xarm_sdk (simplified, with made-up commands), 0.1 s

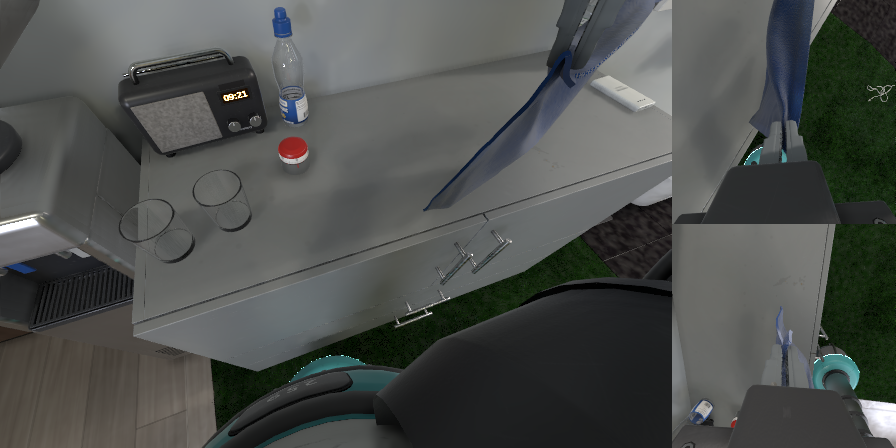R 338 -539 1188, 10 -2 -100, -100 2 -10, 4. L 242 -293 1186, 4 -39 -92, -79 -58 21, 4. Camera 75 -23 1299, 51 -18 -84, -33 -94 0
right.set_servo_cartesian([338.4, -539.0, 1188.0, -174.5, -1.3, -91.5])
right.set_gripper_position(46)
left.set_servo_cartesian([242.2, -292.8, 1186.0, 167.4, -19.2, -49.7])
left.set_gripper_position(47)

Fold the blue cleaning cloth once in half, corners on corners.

right.set_servo_cartesian([338.2, -539.1, 1188.0, -174.5, -1.3, -91.5])
right.set_gripper_position(0)
left.set_servo_cartesian([241.9, -292.9, 1185.7, 167.3, -19.2, -49.8])
left.set_gripper_position(44)
